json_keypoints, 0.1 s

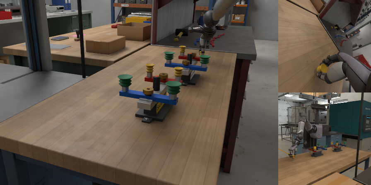R 375 -641 930, 0 0 -100, 13 -99 0, 17, tips 13 25 104, 20 55 106, 5 55 105, -8 34 49. Base. Camera 333 636 1204, 25 -90 -37, -96 -28 2
{"arm": {"points": [374.8, -640.6, 1049.6, 372.7, -622.4, 929.6, 377.5, -659.2, 929.7], "thumb": [12.6, 25.3, 104.0], "index": [19.9, 54.5, 105.5], "middle": [5.4, 55.4, 105.0], "ring": [-8.0, 33.7, 48.7]}, "base": [0.0, 0.0, 0.000]}

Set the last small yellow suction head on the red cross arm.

{"arm": {"points": [371.9, -596.9, 1083.7, 370.4, -585.9, 963.7, 374.2, -608.1, 963.7], "thumb": [15.0, 50.3, 94.0], "index": [17.6, 39.6, 100.5], "middle": [4.9, 42.2, 99.6], "ring": [-8.0, 34.7, 47.7]}, "base": [0.1, -0.1, 0.000]}
